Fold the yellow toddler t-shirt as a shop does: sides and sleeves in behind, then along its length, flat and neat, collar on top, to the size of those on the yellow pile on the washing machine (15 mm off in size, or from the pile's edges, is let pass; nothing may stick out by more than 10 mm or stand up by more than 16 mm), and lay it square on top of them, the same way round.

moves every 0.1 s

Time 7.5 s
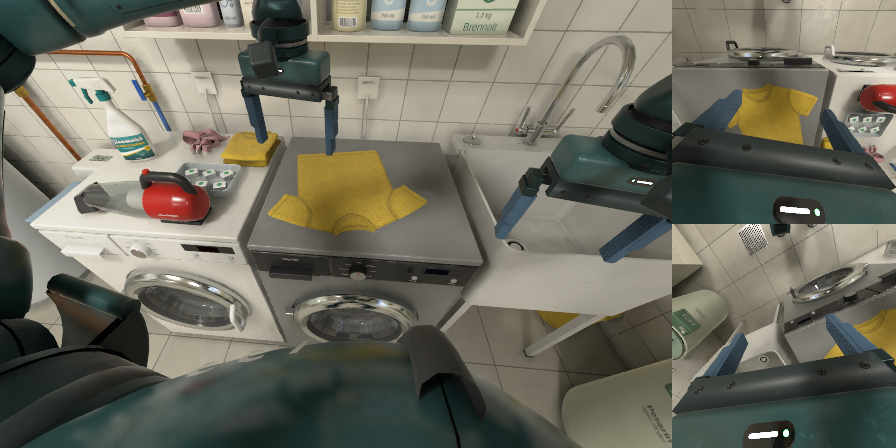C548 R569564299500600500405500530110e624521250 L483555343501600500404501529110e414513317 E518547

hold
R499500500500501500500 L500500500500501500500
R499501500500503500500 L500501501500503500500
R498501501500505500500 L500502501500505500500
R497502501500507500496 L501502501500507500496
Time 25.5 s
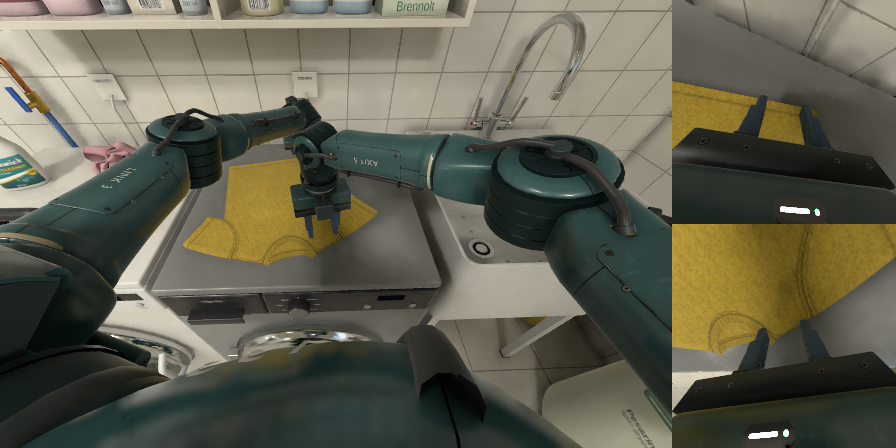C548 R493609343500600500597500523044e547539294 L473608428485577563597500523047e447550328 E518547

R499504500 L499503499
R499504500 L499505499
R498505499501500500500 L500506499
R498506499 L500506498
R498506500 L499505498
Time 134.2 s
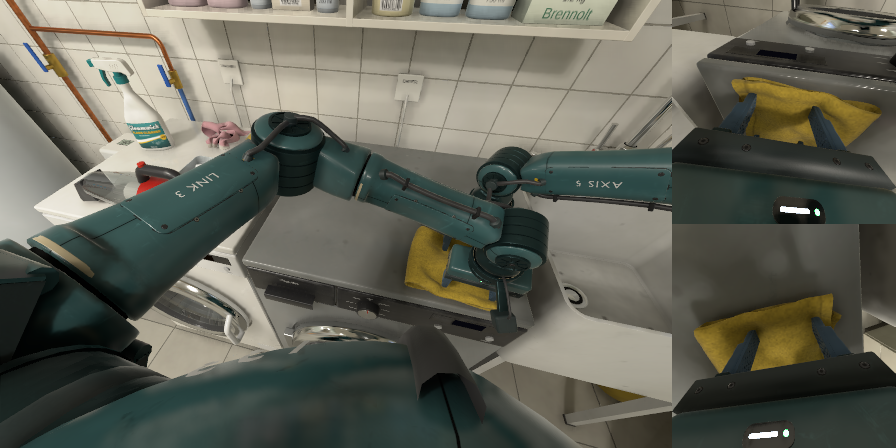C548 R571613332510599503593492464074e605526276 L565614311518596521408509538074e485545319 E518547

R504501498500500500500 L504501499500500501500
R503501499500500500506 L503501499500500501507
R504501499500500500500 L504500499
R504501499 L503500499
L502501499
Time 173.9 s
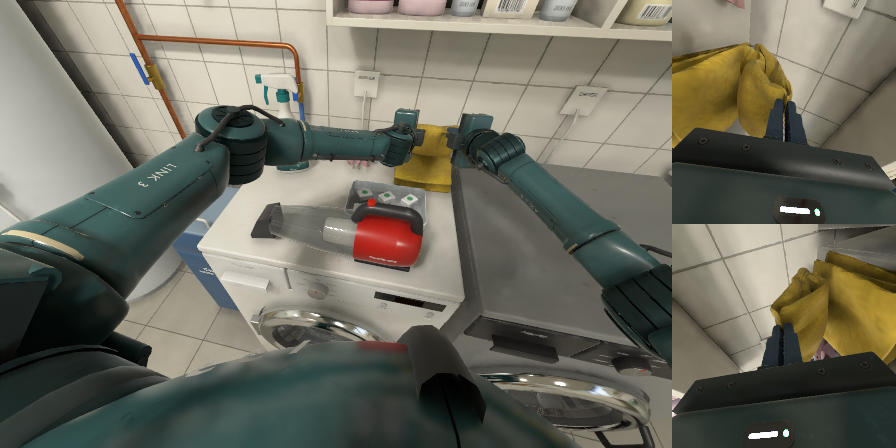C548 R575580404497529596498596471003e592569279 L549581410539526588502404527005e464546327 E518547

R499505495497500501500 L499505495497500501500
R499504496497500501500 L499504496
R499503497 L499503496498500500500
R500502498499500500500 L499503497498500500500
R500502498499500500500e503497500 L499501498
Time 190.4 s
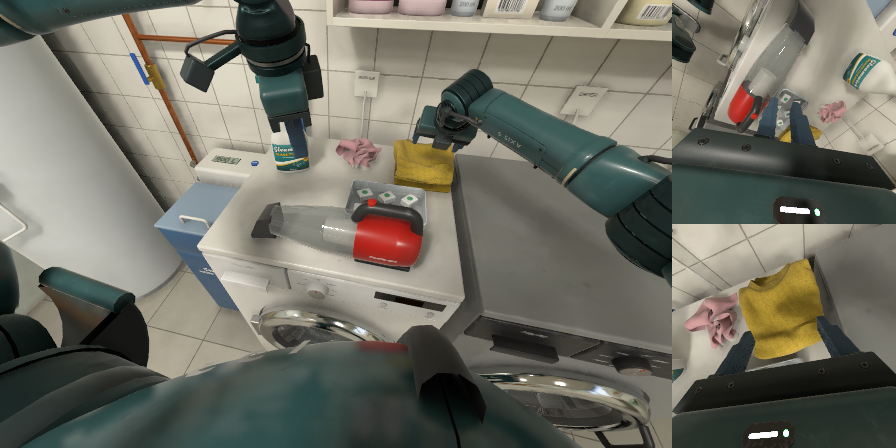C548 R562582393515576564595507470086e583546290 L486553337507596525480476595019e409510312 E518547

R494502501504495494500 L490499481496496501500
R494501501503496495500 L491500484496497501500
R494500501503496496503 L493500486497497501500
R496500501503497498500 L495500490498497500500
R498501500502498499500 L497500493498498500500
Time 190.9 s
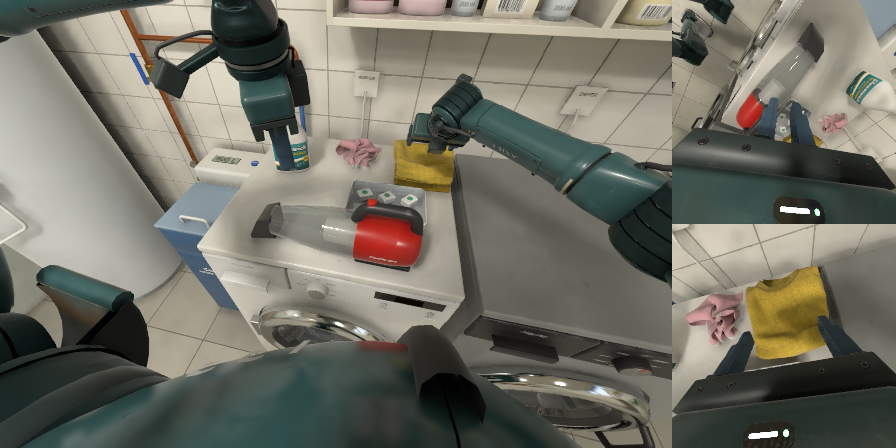C548 R559582394516570570597501477089e585547289 L482553329504598520474482595019e406511310 E518547

R499501500501499499500 L498500496
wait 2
L500500500
hold
R501500500
R503500499500501500500 B500500502
R506500498 B500499504
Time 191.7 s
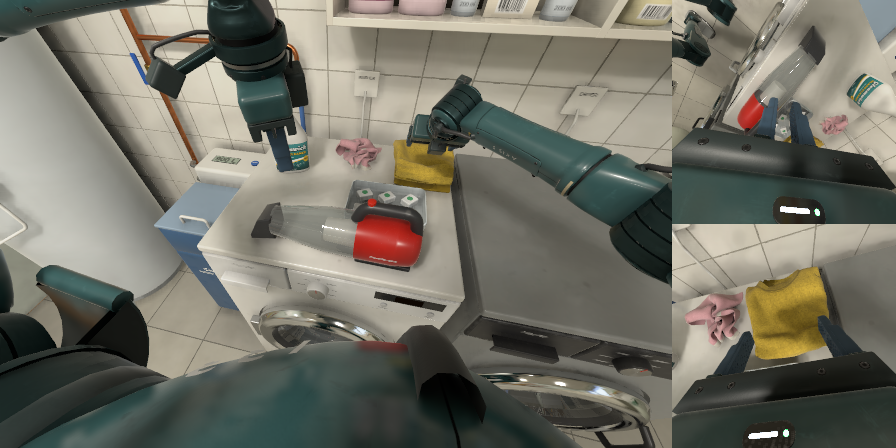C548 R560583394516569570597500478089e585547289 L481553328504598519473483595019e405511310 E518547

R507500497500501500500 B500499506
R509500497500502500500 B500500507
R510500496 B500501508
R511500496500502500500 B500500509
R513500495500502500500 B500500511
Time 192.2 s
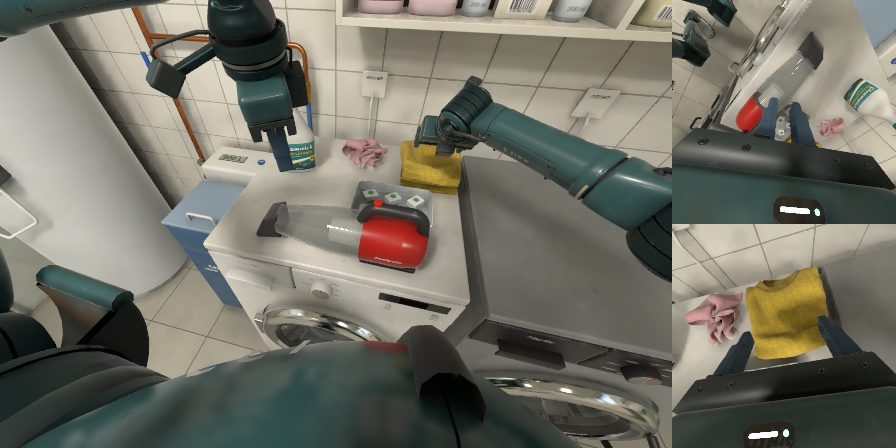C548 R564583392518569570597500475089e589547287 L481553328504598519473483595019e405511310 E518547

R515500494500503500500 B500500513
R516500493500503500500 B500500514
R517500492499503500500 B500500515
R520501491499503500500 B500500516
R521500491500503500500 B500500517
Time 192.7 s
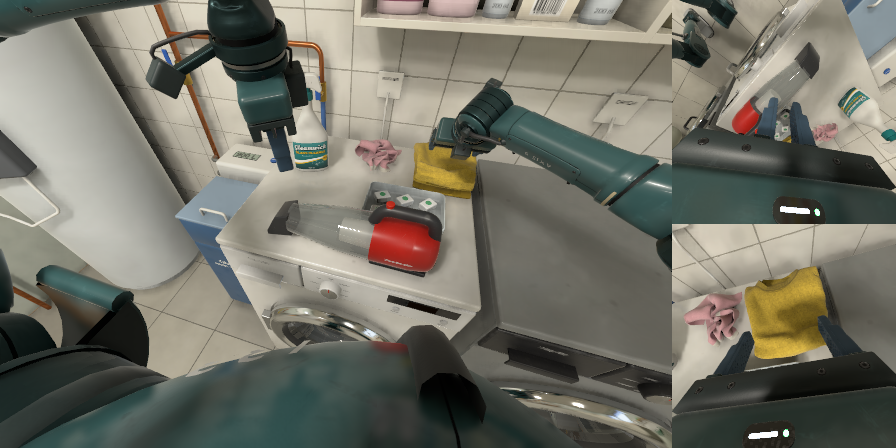C548 R573583388522569569595500470089e595548284 L481553328504598519473483595019e405511310 E518547

R521500490500504500500 B500500519
R523500489500504500500 B500500520
R524500488500504500500 B500500521
R525500487500505500500 B500500521
R525500487500505500500 B500500522
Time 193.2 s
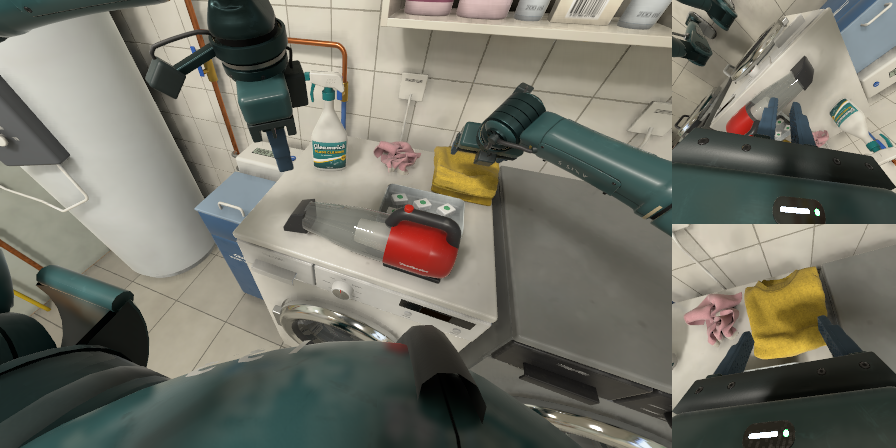C548 R586583382527569567593500463089e604548278 L481553328504598519473483595019e405511310 E518547

R525500486500505500500 B500500523
R526500485500505500500 B500500524
R526500484500505500500 B500500524
R526500483500505500500e516496485 B500500524
R527500482500505500500 B500500525
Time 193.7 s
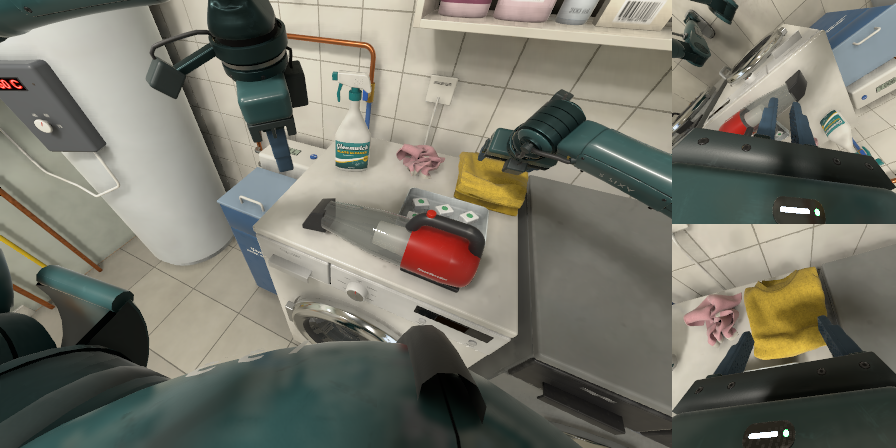C548 R599583373533569564589500454089e612548270 L481553328504598519473483595019e405511310 E518547

R527500482500505500500 B500500525
R526501481500505500500 B500500525
R526500480499505500500 B500500525
R525500480499505500500 B500500526
R525500480500505500500 B500500526
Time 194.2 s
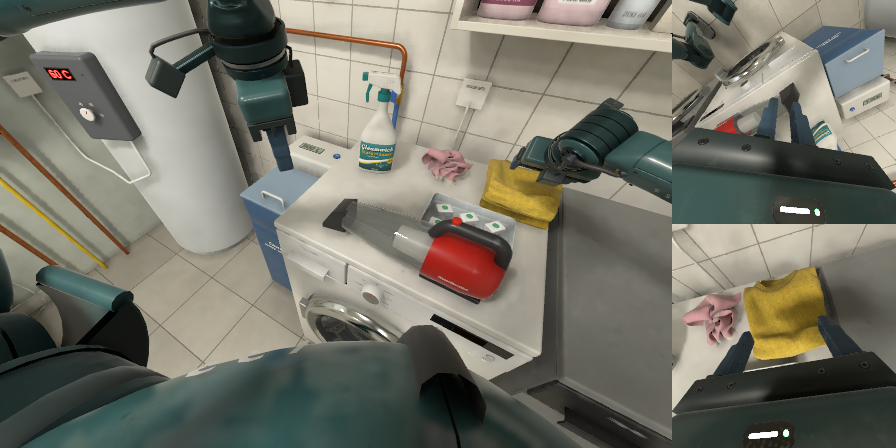C548 R613582363539569561584500446089e620547261 L481553328504598519473483595019e405511310 E518547

R524500480500505500500 B500500525
R524500479500505500500 B500500524
R523500479500505500500 B500499524
R522500479500505500500 B500499524
R520500480500505500500 B500500523
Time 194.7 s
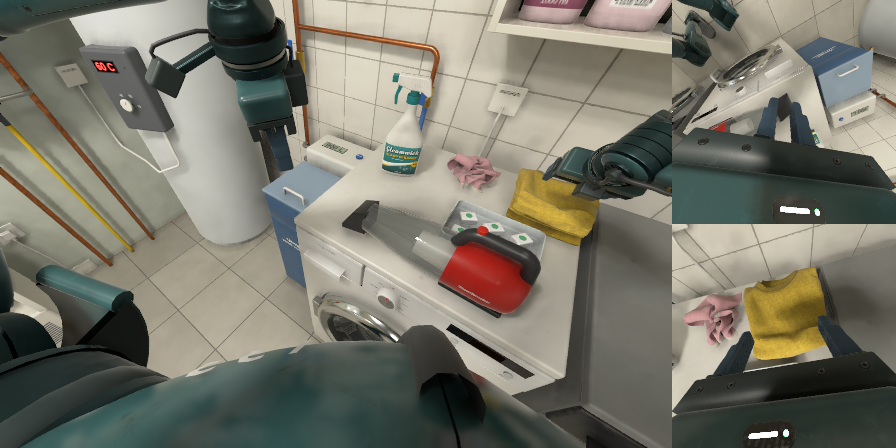C548 R625582352544569557579500439089e626547250 L481553328504598519473483595019e405511310 E518547

R520501480500505500500 B500501522
R519500481500504500500 B500500521
R518500481500504500500 B500500520
R517500481500504500500e506495484 B500500520
R515500482499504500500 B500500519
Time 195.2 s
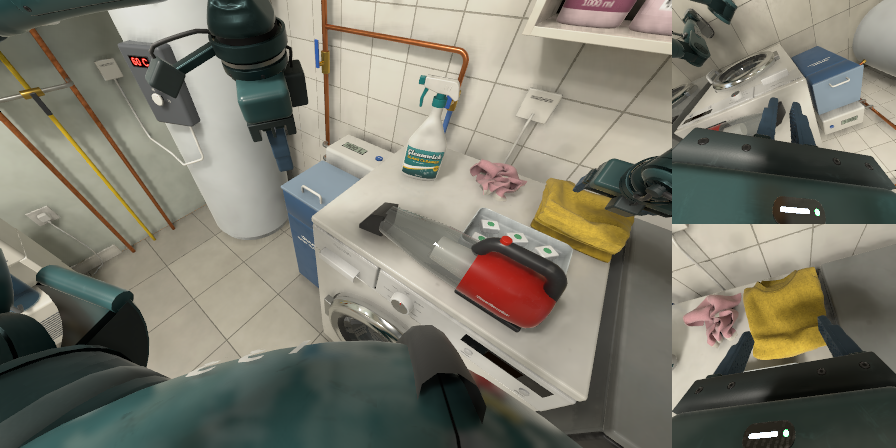C548 R635583342548569554574500433089e630546241 L481553328504598519473483595019e405511310 E518547

R514500483499503500500 B500500518
R514500484500503500500 B500500516
R513500485500503500500 B500500515
R511500486500503500500 B500500514
R510500487500503500500 B500500513
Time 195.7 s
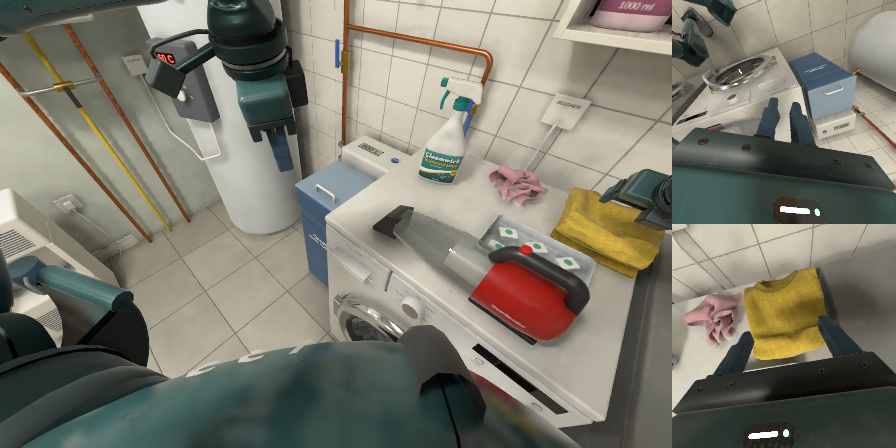C548 R642582333551569551570500429089e632545233 L481553328504598519473483595019e405511310 E518547

R508500489 B500500511
R508500490500502500500 B500500510
R506501491500502500500 B500500509
R505500493 B500500507
R504500495500501500500 B500500505
